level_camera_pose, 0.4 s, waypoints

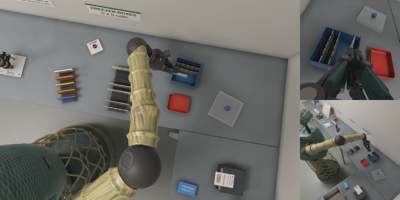R 117 974 273, 70 68 -20, -27 0 -96, 1. Camera 1907, 1 99 13, 100 -1 0
R529744318570568480473500404001

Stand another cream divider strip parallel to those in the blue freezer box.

R538745322570569480472501404000
